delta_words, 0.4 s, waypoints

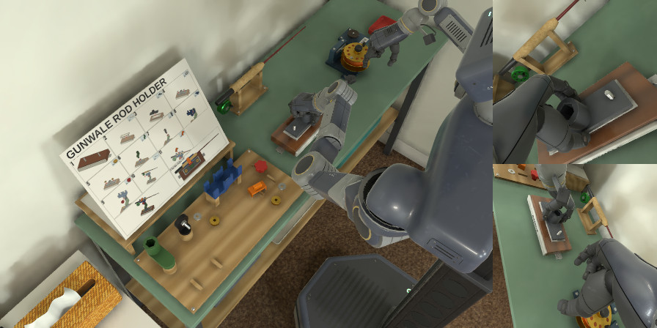R 414 1078 1091, 0 100 0, -100 0 -9, 42, tips 15 8 125, 15 86 126, 6 43 75, -10 40 66, -21 39 60. L 190 1212 984, 0 100 1, 76 1 -65, 47, tips 15 -14 124, 24 -76 126, 6 -76 125, -10 -43 56, -22 -42 50. Base. Camera 1252, 0 83 55, 100 0 0

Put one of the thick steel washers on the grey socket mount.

R right 0 close 1t500500500i500500500m500500500r500500500l500500500 L right 0 open 18t500507500i500490500m500489500r500503508l501502507 B500500500
